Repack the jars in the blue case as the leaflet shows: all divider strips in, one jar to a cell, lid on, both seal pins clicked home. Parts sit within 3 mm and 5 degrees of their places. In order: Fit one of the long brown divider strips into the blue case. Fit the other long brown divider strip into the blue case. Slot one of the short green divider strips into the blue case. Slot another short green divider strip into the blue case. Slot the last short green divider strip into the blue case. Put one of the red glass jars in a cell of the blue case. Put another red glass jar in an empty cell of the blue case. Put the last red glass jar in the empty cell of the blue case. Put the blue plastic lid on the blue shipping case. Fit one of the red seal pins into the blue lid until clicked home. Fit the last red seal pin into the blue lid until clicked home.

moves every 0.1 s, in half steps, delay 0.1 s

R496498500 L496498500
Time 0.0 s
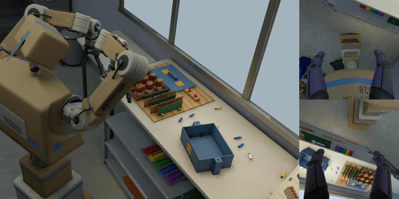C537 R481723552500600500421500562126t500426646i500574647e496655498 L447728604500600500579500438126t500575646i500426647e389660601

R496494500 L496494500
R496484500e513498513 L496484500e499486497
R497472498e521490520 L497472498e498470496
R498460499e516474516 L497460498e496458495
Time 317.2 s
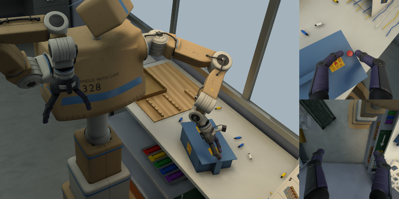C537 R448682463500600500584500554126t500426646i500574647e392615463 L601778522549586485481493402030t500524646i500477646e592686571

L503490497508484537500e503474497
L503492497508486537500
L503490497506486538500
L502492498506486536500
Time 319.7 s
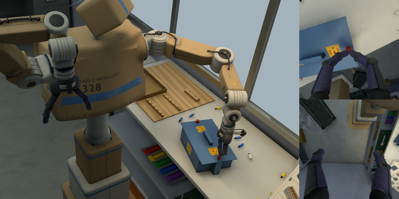C537 R448682463500600500584500554126t500426646i500574647e392615463 L602776521500600500505500400000t500508646i500492647e592682567

L497506503t500485492i500522488
L497514503t500480489i500529482
L497516503t500487494i500519490
L498516500t500495498i500508496
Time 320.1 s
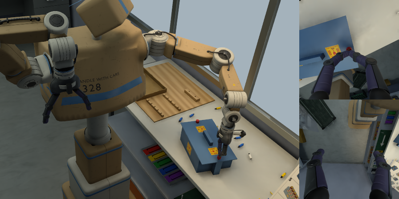C537 R448682463500600500584500554126t500426646i500574647e392615463 L602778521500600500505500400000t500506645i500495646e592683567

L498522502t500484491i500524486
L499526504t500472482i500539471
L497524507t500467476i500544463
Lt500467477i500543464
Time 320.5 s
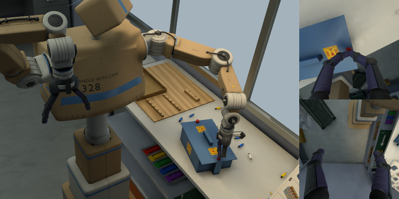C537 R447682463500600500584500554126t500426646i500574647e392615463 L602779520501600499505499400000t500505645i500496644e591684566

L499516506
hold
hold
L499508504t500470480i500543466
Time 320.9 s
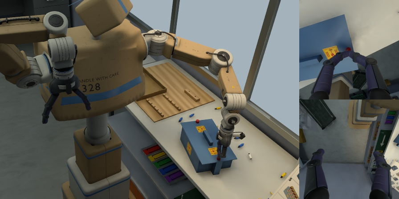C537 R447682463500600500584500554126t500426646i500574647e393615463 L602780520500600499505499400000t500504644i500495645e591684566

L499502504t500472482i500541469
L499496504t500473483i500540471
L497492505t500474484i500539472
L497492505t500483490i500528482
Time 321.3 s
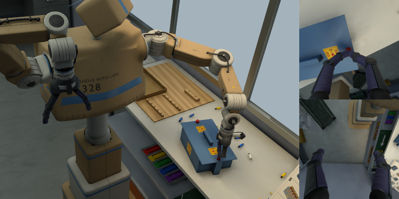C537 R448682462500600500584500554126t500426646i500574647e392615463 L602780520500600500505500400000t500504644i500495645e591684566

Lt500502498i500504496
Lt500515501i500486501
Lt500516501i500483501
hold
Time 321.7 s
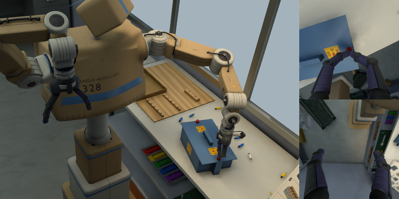C537 R448682463500600500584500554126t500426646i500574647e392615463 L602779521500600500505500400005t500513645i500491645e592684567

Li500491501
hold
L496498501
L496510501
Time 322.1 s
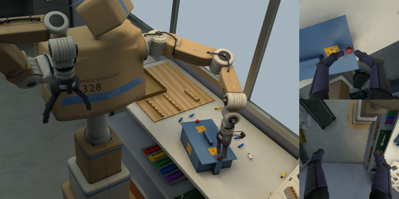C537 R448682463500600500584500554126t500426646i500574647e392615463 L602779521500600500505500400027t500522646i500479646e592684567

L498522500t500496500i500504500
L498518502
Lt500496500i500504500
Lt500496500i500504500
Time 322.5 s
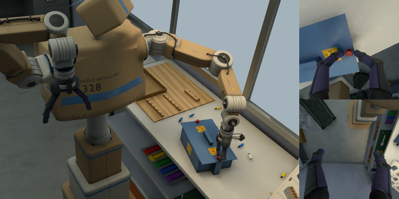C537 R448682463500600500584500554126t500426646i500574647e392615463 L602783521500600500505500400021t500519646i500482646e591685566

Lt500496500i500504500
Lt500501500i500504500
Lt500501500i500504500
Lt500494498i500507498
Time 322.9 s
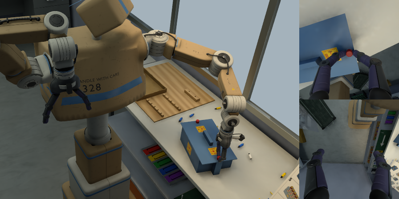C537 R448682463500600500584500554126t500426646i500574647e392615463 L602783521500600500505500400015t500518646i500486647e591685566

Lt500483493i500521490
Lt500474487i500533480
Lt500473486i500536477
Li500536477
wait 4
L496494501
hold
hold
L496490501
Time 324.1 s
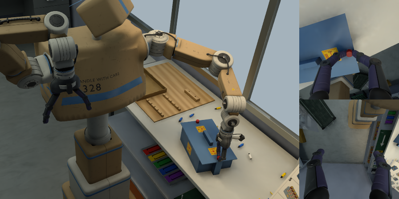C537 R448682463500600500584500554126t500426646i500574647e392615463 L602783521500600500505500400011t500515645i500487646e591685566

L496488501
L496488501
hold
hold
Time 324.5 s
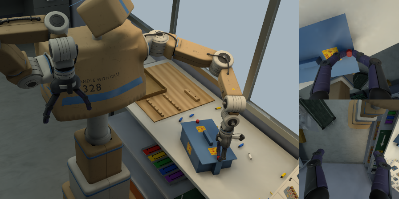C537 R448682463500600500584500554126t500426646i500574647e392615463 L602782521500600500505500400011t500515645i500487646e591685566

hold
L496502501
L496512501
L497512503
hold
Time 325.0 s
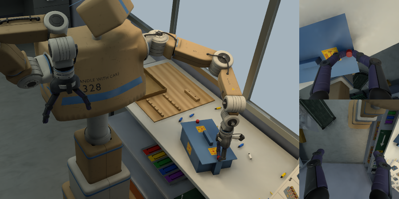C537 R447682463500600500584500554126t500426646i500574647e392615463 L602783521500600500505500400011t500514645i500487645e591686566

hold
L497500503
L497494503t500481491i500528485
L497494503t500493497i500510496
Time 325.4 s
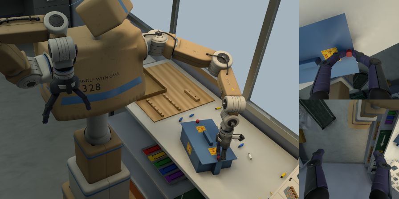C537 R448682463500600500584500554126t500426646i500574647e392615463 L602783521500600500505500400011t500514645i500487645e591686566

L497494503t500501500i500499500
Lt500503500i500497500
Lt500504500i500496500
hold
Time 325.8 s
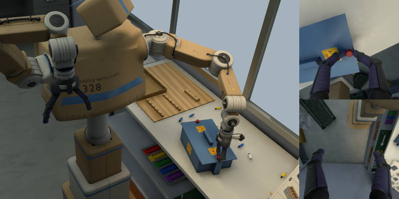C537 R448682463500600500584500554126t500426646i500574647e392615463 L602782521500600500505500400017t500518645i500484646e591685566

hold
L498496500t500501500i500497500
L498492500t500502500i500497500
L496470501
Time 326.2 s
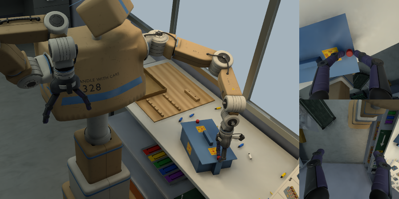C537 R448682463500600500584500554126t500426646i500574647e392615463 L602782521500600500505500400023t500520645i500481646e591685566

L492444502t500507501i500493501
L480426500t500512501i500487501
L464422502e506454507
L447430499t500507500e504450499
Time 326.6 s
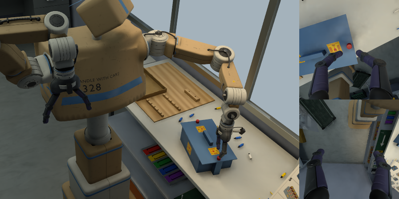C537 R448682463500600500584500554126t500426646i500574647e392615463 L599769521501600499505499400043t500531646i500471647e593678570

L438444499e499456496
L445460502e498464492
L460472503e495470487
L478486501
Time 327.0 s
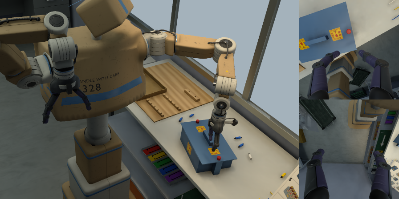C537 R448682463500600500584500554126t500426646i500574647e392616463 L589761520501600499505499400049t500533646i500467647e593671570

hold
hold
L498496502
hold
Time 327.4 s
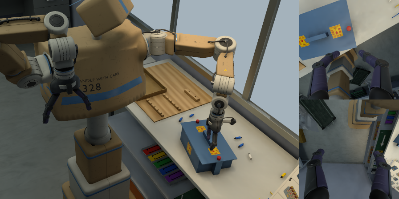C537 R448682463500600500584500554126t500426646i500574647e392615463 L588760520500600500505500400049t500533646i500467647e593669569

hold
hold
hold
hold
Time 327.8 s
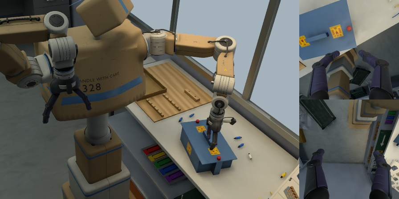C537 R448682463500600500584500554126t500426646i500574647e392615463 L588760520500600500505500400049t500533646i500467647e593669569

hold
hold
hold
hold
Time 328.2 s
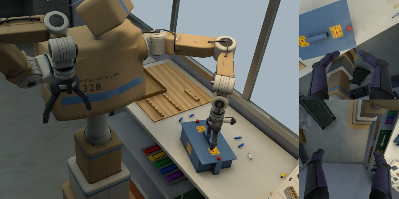C537 R448682463500600500584500554126t500426646i500574647e392615463 L588760520500600500505500400049t500533646i500467647e593669569

done
